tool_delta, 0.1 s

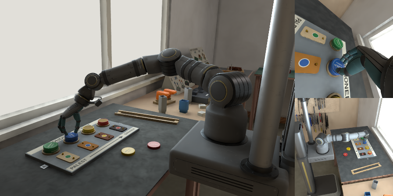R -293 398 866, 0 100 0, -87 0 -49, 24, tips 13 21 105, 18 58 106, 3 58 106. Base. Camera 453, 1 28 96, 100 -2 0

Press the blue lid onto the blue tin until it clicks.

R500499508500500500501t500499500i500500500m500500500 B500500500
